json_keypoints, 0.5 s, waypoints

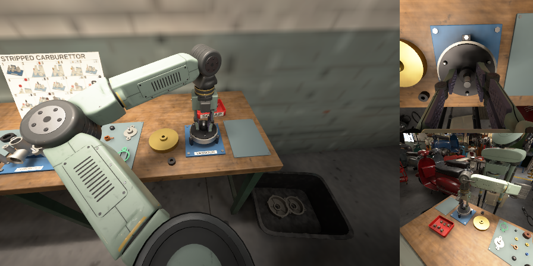R 654 -60 87, 0 0 -100, -2 -100 0, 35. Base. Head -5 46. Camera 236 -7 483, 69 -6 -72, -9 -100 0
{"arm": {"points": [653.5, -60.0, 206.9, 654.1, -32.4, 86.9, 653.0, -87.7, 86.9]}, "base": [0.0, 0.0, 0.000], "head": [-0.091, 0.810]}

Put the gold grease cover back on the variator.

{"arm": {"points": [653.8, -57.5, 257.5, 654.4, -29.6, 137.5, 653.5, -85.5, 137.5]}, "base": [0.1, 0.0, 0.000]}
